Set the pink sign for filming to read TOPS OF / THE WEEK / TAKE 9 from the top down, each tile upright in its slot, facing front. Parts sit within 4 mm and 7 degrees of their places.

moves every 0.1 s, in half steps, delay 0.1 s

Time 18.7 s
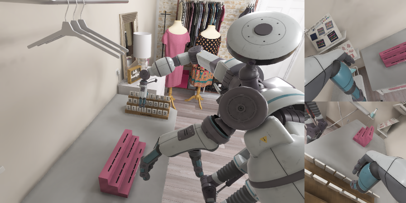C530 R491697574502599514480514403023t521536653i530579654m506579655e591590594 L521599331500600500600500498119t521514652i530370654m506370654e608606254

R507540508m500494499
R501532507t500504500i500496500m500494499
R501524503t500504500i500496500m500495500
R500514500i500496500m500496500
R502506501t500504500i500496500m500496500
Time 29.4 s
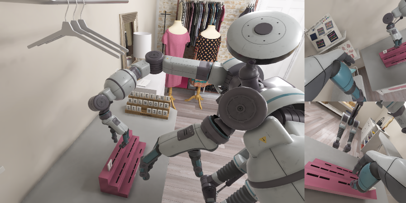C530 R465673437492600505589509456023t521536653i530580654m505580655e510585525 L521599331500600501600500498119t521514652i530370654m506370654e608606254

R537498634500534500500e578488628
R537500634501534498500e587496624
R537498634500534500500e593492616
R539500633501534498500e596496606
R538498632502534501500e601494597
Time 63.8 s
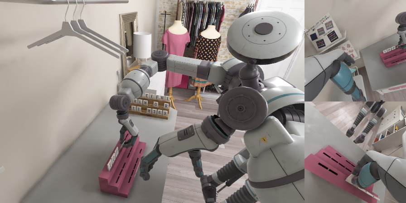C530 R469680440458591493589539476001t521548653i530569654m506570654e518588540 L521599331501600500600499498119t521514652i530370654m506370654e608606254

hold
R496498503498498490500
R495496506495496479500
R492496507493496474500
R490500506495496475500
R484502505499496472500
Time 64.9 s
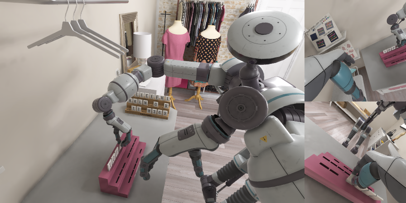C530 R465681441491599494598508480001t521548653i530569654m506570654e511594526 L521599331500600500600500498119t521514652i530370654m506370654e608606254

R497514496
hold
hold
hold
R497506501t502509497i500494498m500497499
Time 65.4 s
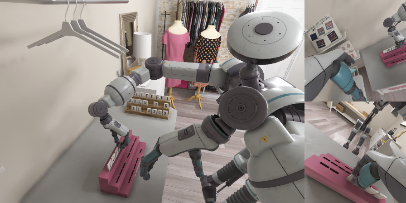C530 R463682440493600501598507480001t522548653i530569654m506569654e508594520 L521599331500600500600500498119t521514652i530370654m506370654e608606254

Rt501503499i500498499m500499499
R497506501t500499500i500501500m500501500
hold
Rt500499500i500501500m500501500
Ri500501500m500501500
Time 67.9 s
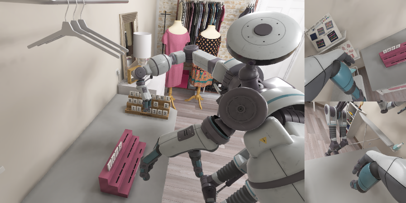C530 R498672528496599511536511408023t521536653i530580654m506580655e583587592 L521599331500600501600500498119t521514652i530370654m506370654e608606254

R554512636503544499500
R548508633503542499500
R548516629503540499500
R544522620503538499500
R538530601503532499500
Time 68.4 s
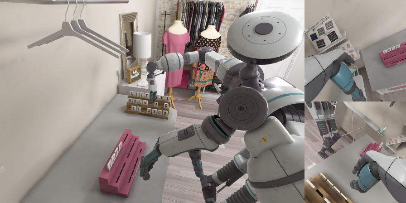C530 R511675563500599513499513401023t521536653i530580654m506580655e613590598 L521599331500600500600500498119t521514652i530370654m506370654e608606254

R529536578503524499500
R516542547502514501500
R506538523502508501500
R503524508
hold
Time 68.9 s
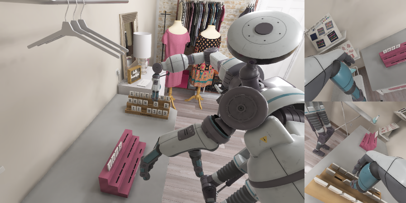C530 R518685581503599513479514403023t521536653i530580654m506580655e622591598 L521599331500600500600500498119t521514652i530370654m506370654e608606254

hold
hold
hold
R498518504t500502500i500499500m500498500
R498534508t500505500i500496500m500495500
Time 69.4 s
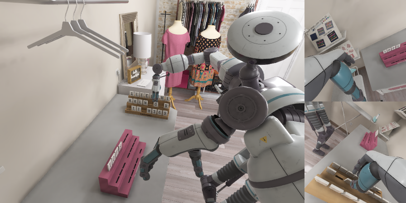C530 R518685581503599514480514403023t521536653i530580654m506580655e622591598 L521599331500600500600500498119t521514652i530370654m506370654e608606254

R500540509t500505500m500495500
R501532507t500505500i500495500m500495500
R501524503t500504500i500495500m500495500
R502514501t500504500i500495500m500495500
R502506501t500504500i500495500m500495500
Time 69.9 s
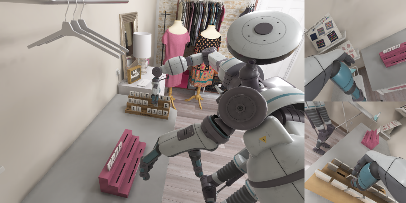C530 R517693583503599513480514403010t522542653i530574655m506573655e619591598 L521599331500600500600500498119t521514652i530370654m506370654e608606254

R500502500t500504500i500495500m500495500
Rt500499500i500495500m500499500
Rt500501499i500499499m500499499
Rt500508498i500497499m500498499
Rt501514496i499495498m500496498
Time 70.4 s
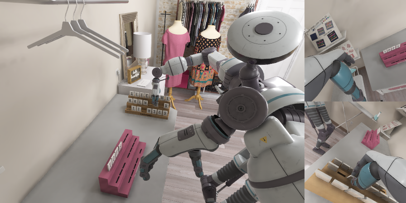C530 R518694583503599514480514403005t522543654i530568655m506569655e619591598 L521599331500600500600500498119t521514652i530370654m506370654e608606254

Rt501515495i499492497m500495498
Rm500494497
R500498500i500491497
R500494500
R500488500
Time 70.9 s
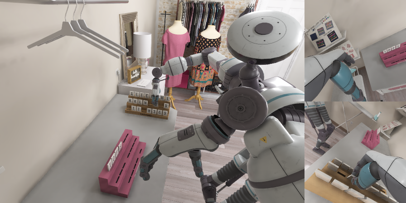C530 R518694583503599513480514403002t521546653i529568654m505568655e619591598 L521599331501600500600499498119t521514652i530370654m506370654e608606254

R500482500
R501476498
R499468497
R498456495500498500500
R492442480500494500500
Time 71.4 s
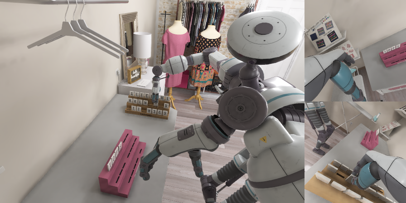C530 R518688582503599513480514403001t521547652i530568655m505568654e621591598 L521599331500600500600500498119t521514652i530370654m506370654e608606254

R486434461502486501500
R474436428505474503500
R465444398507464504500
R457460374507456504500
R453474368507452504500
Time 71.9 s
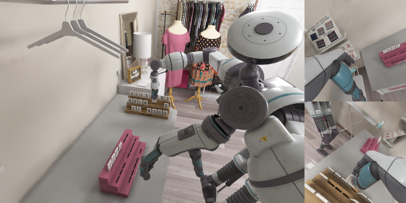C530 R513673569498599517496517401001t521547652i530568655m505568654e618590598 L521599331500600500600500498119t521514652i530370654m506370654e608606254

R452486363506452505500e399488491
R452490363505452507500e389480483
R452492363505450507500e386480477
R453500363505450507500e381484470
R453500363503450508500
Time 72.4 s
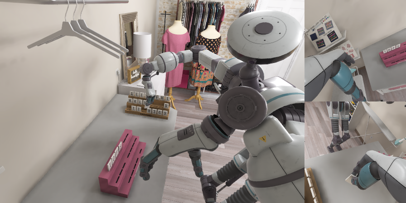C530 R500669534485597520537524410001t521547652i530568655m505568654e592587594 L521599331501600500600499498119t521514652i530370654m506370654e608606254

R453502365502450510500
R453500365502450510500e380490445
R453502365502452510500e378488435
R453502365499452511500e384490429
R453508368499452511500e392498426
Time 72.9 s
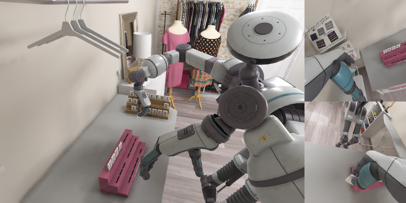C530 R487668499470595512570531435001t521547652i530568655m505568654e560583581 L521599331500600500600500498119t521514652i530370654m506370654e608605254

R452506374497452510500e397498420
R459510382497456510500
R465516401498462508500t501512497i499490496
R471520420496470507500
R482528452497482505500e466512462
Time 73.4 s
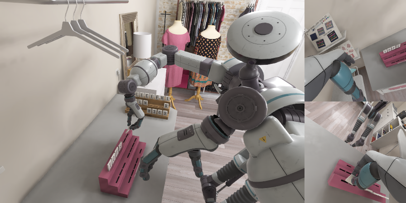C530 R476671467461592497587536467001t521547653i530568655m505568654e534584561 L521599331501600500600499498119t521514652i530370654m506370654e608606254

R492532480
R499522497499498502500
hold
hold
hold
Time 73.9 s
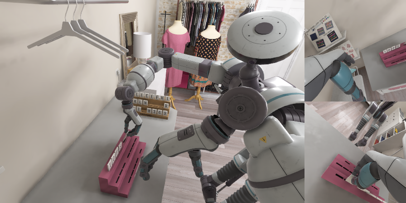C530 R473677460459591493589538474001t521547653i529568655m505568654e529587556 L521599331501600500600499498119t521514652i530370654m506370654e608606254

hold
R500504500503500499500
R500508500
R501508498503498499500
R500508500
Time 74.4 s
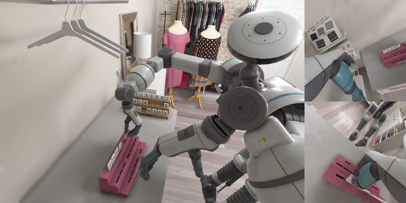C530 R473678460460591494589538475001t521547653i529568655m505568654e529587555 L521599331500600500600500498119t521514652i530370654m506370654e608606254

R498508499
R500508500
R500506500
R500508500
R500508500
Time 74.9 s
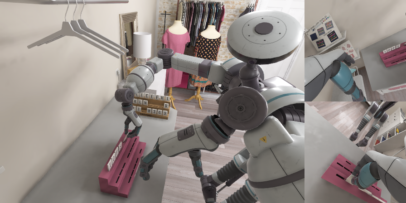C530 R473680460460591494589538475001t521547653i529568655m505568654e529588555 L521599331500600500600500498119t521514652i530370654m506370654e608606254

R500508500
R500500500
hold
hold
hold
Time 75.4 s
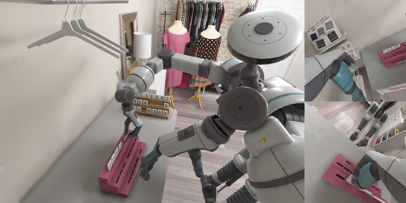C530 R473680460460591494589538475001t521546653i529568654m505568654e528588555 L521599331501600500600499498119t521514652i530370654m506370654e608606254

hold
hold
R496498503497498489500
R495496506496496478500
R492496507493496474500
R490500506495496475500
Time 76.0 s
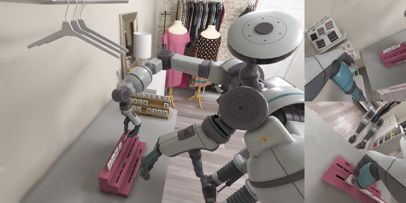C530 R473680461469595491593528476001t521547653i529568654m505568654e528590554 L521599331500600500600500498119t521514652i530370654m506370654e608606254

R484502505498496474500
R479504501503496472500e463510449
R479510493511498474500e456504437
R480514487519498481500
R485518485520500488500
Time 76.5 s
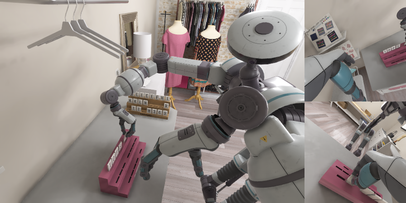C530 R469680461491599493598507479001t521547653i529568654m505568654e521592544 L521599331500600500600500498119t521514652i530370654m506370654e608606254

R490518488516500495500
R496512495510500498500
hold
hold
hold
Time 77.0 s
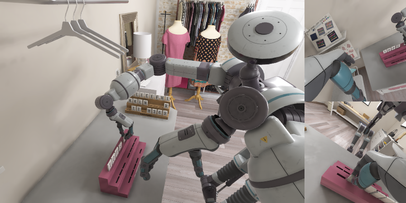C530 R468682459496600503598505480001t521546653i529567654m505568654e515593535 L521599331500600500600500498119t521514652i530370654m506370654e608606254

R497506501t501510497i500493498m501496499
R496508503t500503499i500498499m500499500
R496508503t500499500i500501500m500501500
hold
Ri500501500m500501500
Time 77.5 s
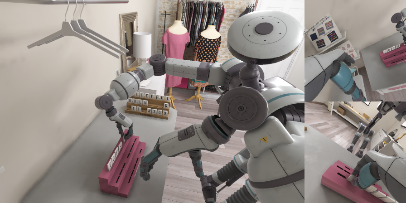C530 R467683460496600503598505480004t521545653i529569654m506569655e515593535 L521599331500600500600500498119t521514652i530370654m506370654e608606254

R500500500t500499500i500501500m500501500
R500496500t500497500i500503500m500503500
R500490500t500493500i500508500m500508500
R503476499t501492500i500510500m500510500
R507464504500502500500m500507500
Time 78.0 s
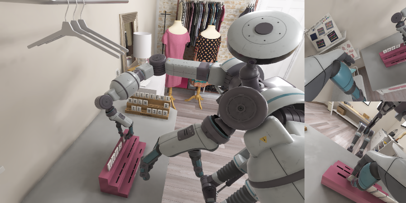C530 R467682460495600503598505480015t521540653i529575654m506575655e515593535 L521599331500600500600500498119t521514652i530370654m506370654e608606254

R515462528500510500500i501503500e521476538
R525470560500520500500e539476565
R536480593499530502500e563482596
R543490612499536502500e579490608
R547494623499540502500e596494615
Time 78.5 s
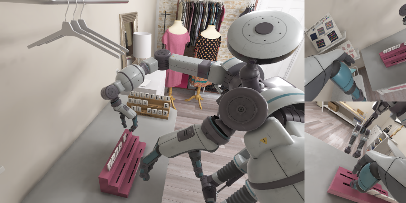C530 R473674473495600504593506464024t521536653i530580654m505580655e523588547 L521599331500600501600500498119t521514652i530370654m506370654e608606254

R548496626500542500500e605496610
R549496627500544500500e611496602
R551498628502544501500e616498594
R550498629502544501500e621498585
R550500629502542501500e622504577
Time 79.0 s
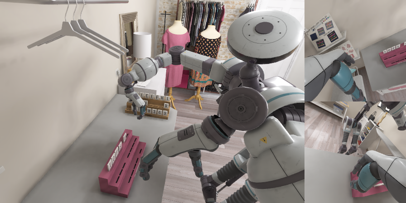C530 R486673506495600506573508432024t521536653i530580654m505580655e550587575 L521599331500600501600500498119t521514652i530370654m506370654e608606254

R548500629502542501500e625504567
R549502627502542501500e622506556
R548496629502544501500e620500546
R551504628503544499500e618506538
R548498629502542501500
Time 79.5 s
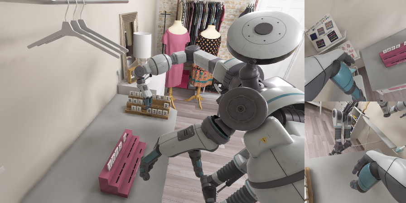C530 R500674542497600509538510408024t522536653i530580654m505580655e589588594 L521599331500600500600500498119t521514652i530370654m506370654e608606254

R548500629502542501500
R550502629503544499500
R549500627504542500500
R546500620504540500500
R542500610502536501500
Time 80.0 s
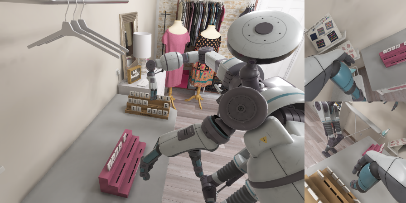C530 R511674572500599511505511401024t522536653i530580654m505580655e611590597 L521599331500600500600500498119t521514652i530370654m506370654e608606254

R535502594502532501500
R529504578503526499500e546506499
R519504555503518499500e530506498
R513506536503512499500e519504498
R503504515502506501500e506502497
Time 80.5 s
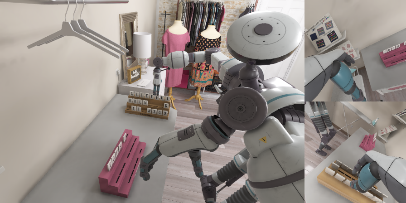C530 R519674593503599512481512403024t522536653i530580654m505580655e625591598 L521599331500600500600500498119t521514652i530370654m506370654e608606254

hold
R500500500
hold
hold
hold
R501514503t500505500i500497500m500496500
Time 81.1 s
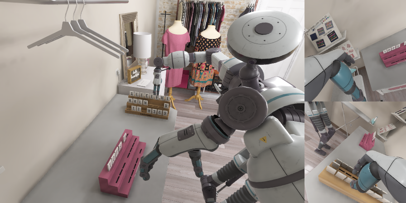C530 R520675594503599513480513403024t522536653i530580654m505580655e626591598 L521599331501600500600499498119t521514652i530370654m506370654e608606254

R500528504t500506500i500495500m500495500
R499534506t500506500m500495500
R498530504t500505500i500495500m500494500
R501524503t500505500i500495500m500494500
R501516503t500505500i500495500m500494500
